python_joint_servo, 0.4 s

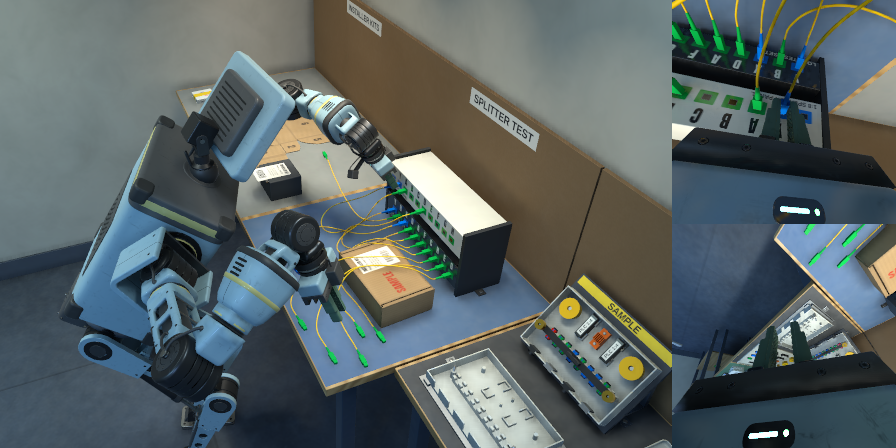R joints 157 75 -84 115 -85 108 -125, 448 -418 272, 37 -10 -92, 29 96 1, 19. L joints 146 33 -103 92 -101 82 -102, 649 199 166, 47 16 -87, -33 94 -1, 11. Torso joints 301. Base. Camera 391 -1278 1149, 5 79 -61, 100 -6 0
right.servo_j([2.736, 1.317, -1.467, 2.002, -1.483, 1.879, -2.177])
right.gripper.move(0.019)
left.servo_j([2.544, 0.572, -1.789, 1.597, -1.760, 1.430, -1.777])
left.gripper.move(0.011)
torso.move(0.301)
base.move(0.000, 0.000, 0.000)

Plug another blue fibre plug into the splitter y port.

right.servo_j([2.734, 1.311, -1.469, 1.998, -1.485, 1.878, -2.176])
left.servo_j([2.532, 0.569, -1.792, 1.554, -1.772, 1.414, -1.809])
left.gripper.move(0.000)
